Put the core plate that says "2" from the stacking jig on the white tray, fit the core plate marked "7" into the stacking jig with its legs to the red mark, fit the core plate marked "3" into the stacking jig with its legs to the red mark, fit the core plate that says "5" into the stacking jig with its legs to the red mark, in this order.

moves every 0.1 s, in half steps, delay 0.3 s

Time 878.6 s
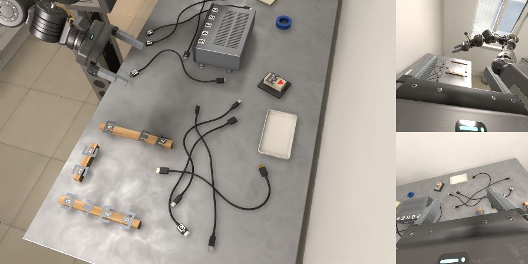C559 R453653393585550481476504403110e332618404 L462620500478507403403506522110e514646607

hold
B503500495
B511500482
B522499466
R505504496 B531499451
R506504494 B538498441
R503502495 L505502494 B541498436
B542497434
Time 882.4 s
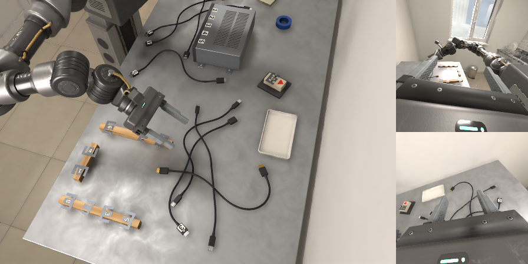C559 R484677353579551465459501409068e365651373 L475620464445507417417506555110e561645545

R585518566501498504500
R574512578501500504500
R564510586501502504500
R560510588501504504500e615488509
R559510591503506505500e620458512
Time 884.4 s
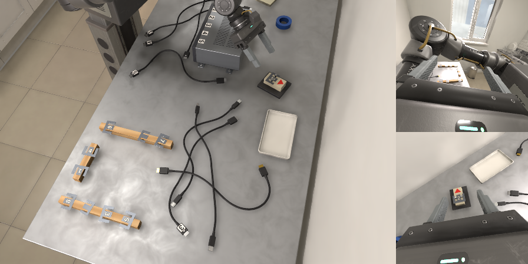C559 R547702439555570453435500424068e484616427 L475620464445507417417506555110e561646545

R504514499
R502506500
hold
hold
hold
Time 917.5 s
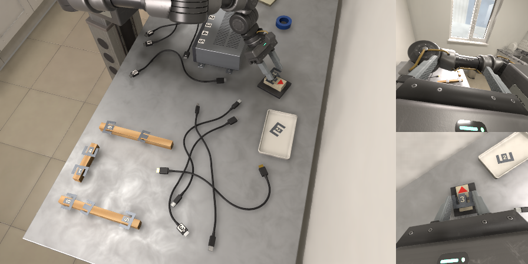C559 R557719436552575458437500422047e488634426 L475620464445507417417506555110e561646545

R481514515
R495514505
R503512496
R507508493
R510504492
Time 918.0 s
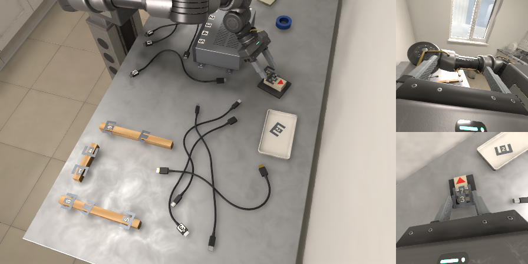C559 R552721440552575458437500422047e488635427 L475620464445507417417506555110e561646545

R512502492
R510500492
R510500492
R510500492
R510500492
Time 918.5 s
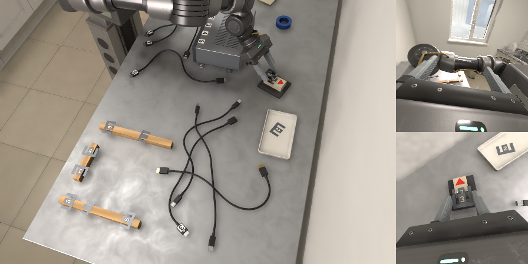C559 R554723439552575458437500422047e488637427 L475620464445507417417506555110e561646545

R509498494
R507500495
hold
hold
hold
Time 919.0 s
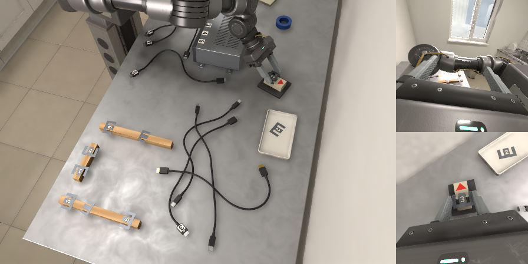C559 R556723436552575458437500422047e488637426 L475620464445507417417506555110e561646545

R500500500500498500521
hold
R500500500500500500500
hold
hold
hold
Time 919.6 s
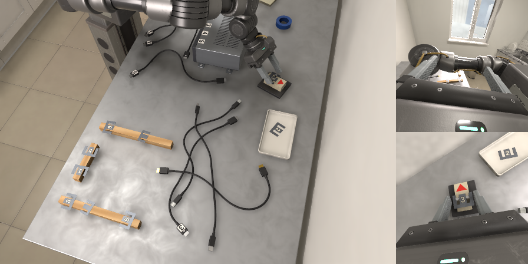C559 R557723436552575459438500422060e488637426 L475620464445507417417506555110e561646545

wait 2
R496482501
R487462502
R471448490501498504500
R456444473503498507500
R441458447504496509500
